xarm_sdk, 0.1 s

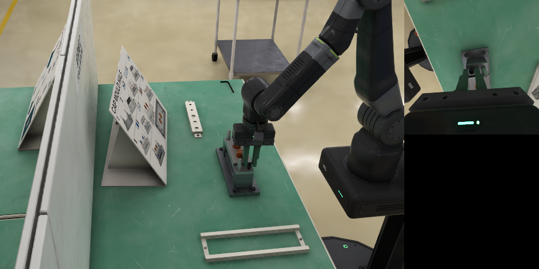R 449 -2 98, 0 0 -100, 100 -8 0, 16. Base. Camera 797 1026 917, -16 -81 -56, -99 17 4
arm.set_servo_cartesian([448.9, -2.0, 98.5, 179.9, 0.1, 85.4])
arm.set_gripper_position(120)
base.move(0.0, 0.0, 0.0)

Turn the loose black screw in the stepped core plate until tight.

arm.set_servo_cartesian([449.7, -1.9, 98.0, 179.9, 0.1, 113.9])
base.move(0.0, -0.1, 0.0)
